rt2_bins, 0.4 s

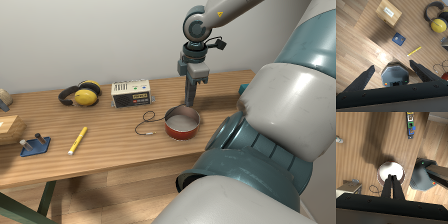R 295 -490 138, 0 0 -100, -74 67 0, 6. L 602 -23 260, 0 0 -100, 0 -100 0, 128. Camera 99 -70 537, 40 -59 -70, -83 -56 0

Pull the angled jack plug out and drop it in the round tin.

0 124 128 79 128 129 84 255 128 128 128 128 128 128 0
